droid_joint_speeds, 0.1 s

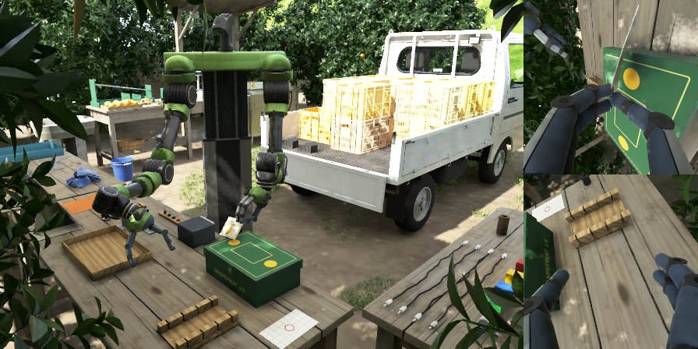R joints 26 36 62 65 -100 47, 730 -349 972, 60 31 -73, 27 -95 -18, 109, tips 0 -63 146, 12 62 147, -12 62 147. L joints -19 15 105 6 -105 -41, 590 -39 996, 44 -68 -58, -21 55 -81, 0, tips 0 8 145, 12 -5 146, -12 -4 146. Torso joints 656. Base. Camera 1903 -240 1590, -93 20 -30, 21 98 -1

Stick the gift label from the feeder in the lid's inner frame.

[0.00, -0.01, 0.01, 0.00, 0.00, 0.00, 0.13, 0.000, 0.000, 0.000, 0.000, 0.000, 0.000, 0.000, 0.000, 0.000, 0.35, 0.63, -0.93, 0.19, 0.27, -0.36, 1.00, 0.000, 0.011, 0.009, 0.000, 0.011, -0.007, 0.000, 0.000, 0.000, 0.000, 0.000, 0.000, 0.00]
